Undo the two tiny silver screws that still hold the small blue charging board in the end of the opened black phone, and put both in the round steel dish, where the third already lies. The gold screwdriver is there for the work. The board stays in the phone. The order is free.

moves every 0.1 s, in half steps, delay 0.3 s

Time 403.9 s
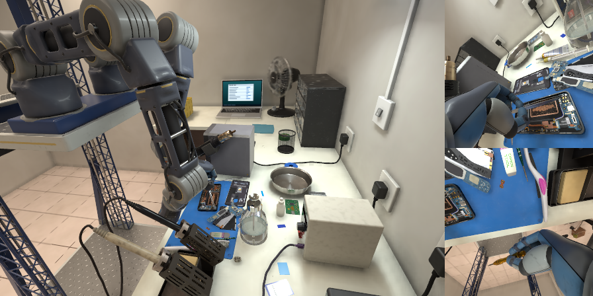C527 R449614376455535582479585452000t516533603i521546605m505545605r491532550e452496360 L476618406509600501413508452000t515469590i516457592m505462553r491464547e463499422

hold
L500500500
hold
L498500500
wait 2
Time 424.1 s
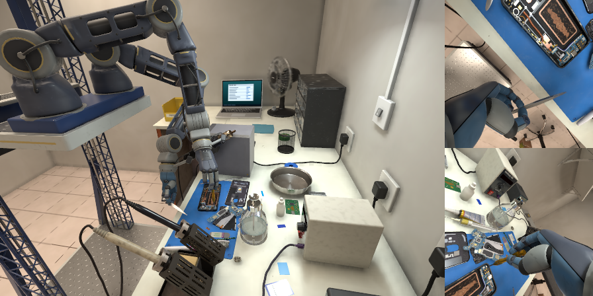C527 R482607389498599487528488405000t517534603i521547605m505544605r491532550e455485433 L443627393496532405504405468000t515469590i517457592m506463558r492466551e464542492

hold
R500500498
R502502498
R500502498
hold
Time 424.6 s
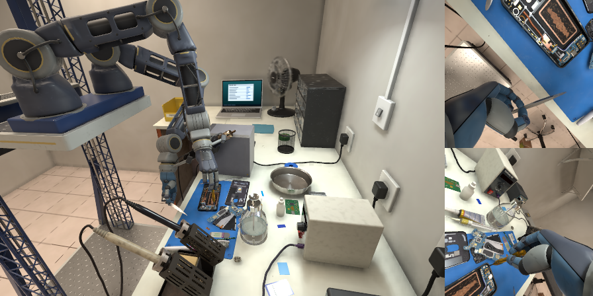C527 R483607389498599487528488405000t517534603i521547605m505544605r491532550e455486433 L442627393496532405504405468000t515469590i517457592m506463558r492466551e464542492

hold
hold
hold
R496498501
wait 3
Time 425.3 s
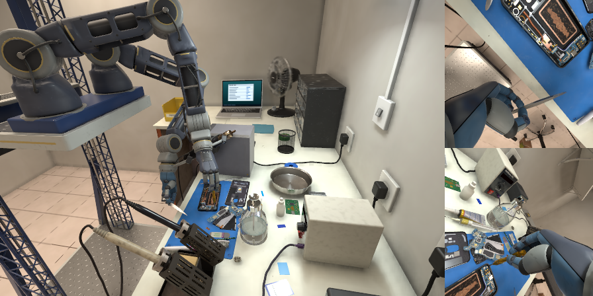C527 R483607389498599487528488405000t517534603i521547605m505544605r491532550e456486433 L442627393496532405504405468000t515469590i517457592m506463558r492466551e464542492

R498500498
hold
hold
R498500500
R498502500
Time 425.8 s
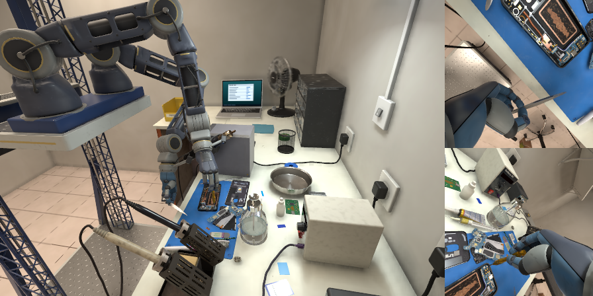C527 R483608389498599487528488405000t517534603i521547605m505544605r491532550e456486433 L442627393496532405504405468000t515469590i517457592m506463558r492466551e464542492

hold
R498500500
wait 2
R498502500500494500500
R498502500500488500500
R496502501500480500500
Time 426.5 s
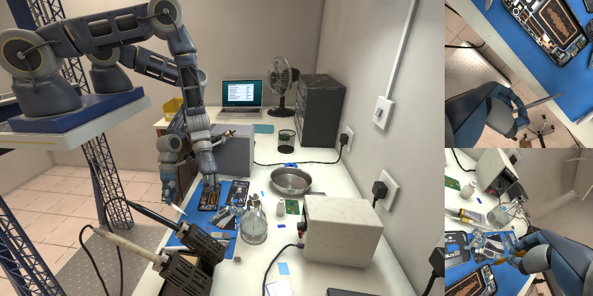C527 R483608389498599487528488405000t517534603i521547605m505544605r491532550e456487433 L442627393496532405504405468000t515469590i517457592m506463558r492466551e464542492

R496502501500472500500
R496500499500464500500e494506517
R496500499500454500500e506500485
R496502499500448500500
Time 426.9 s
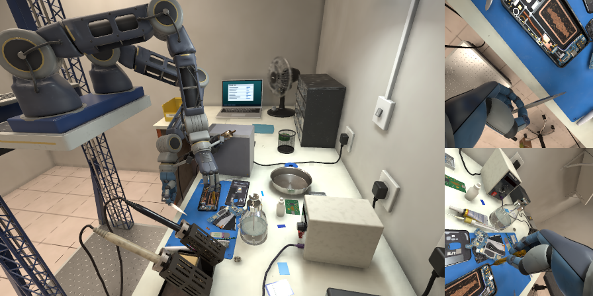C527 R483608389500599486539487409000t517534603i521547605m505544605r491532550e454488437 L442627393496532405504405468000t515469590i517457592m506463558r492466551e464542492

R496502501502446500500
R496500501502450500500
R496502503502458500500
R496502501502466500500
